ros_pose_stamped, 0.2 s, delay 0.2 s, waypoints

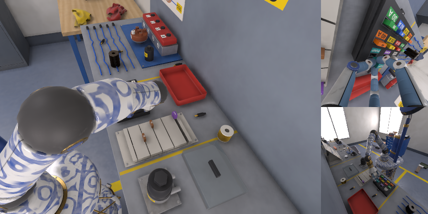R 410 340 70, -13 58 -80, -15 79 60, 7, tips 0 -4 145, 12 7 146, -14 8 146. Camera 384 -188 677, 13 62 -77, 99 -14 5
pose: {position: {x: 0.4105, y: 0.3400, z: 0.0704}, orientation: {x: 0.093, y: -0.944, z: -0.314, w: 0.040}}
gripper: {position: 0.0068}
thumb: {thumb_x: 0.0000, thumb_y: -0.0040, thumb_z: 0.1447}
index: {index_x: 0.0121, index_y: 0.0067, index_z: 0.1458}
middle: {middle_x: -0.0141, middle_y: 0.0082, middle_z: 0.1456}

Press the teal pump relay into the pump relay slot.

pose: {position: {x: 0.4107, y: 0.3403, z: 0.0605}, orientation: {x: 0.094, y: -0.944, z: -0.313, w: 0.041}}
gripper: {position: 0.0000}
thumb: {thumb_x: 0.0000, thumb_y: -0.0015, thumb_z: 0.1435}
index: {index_x: -0.0068, index_y: 0.0018, index_z: 0.1349}
middle: {middle_x: 0.0039, middle_y: 0.0032, middle_z: 0.1356}
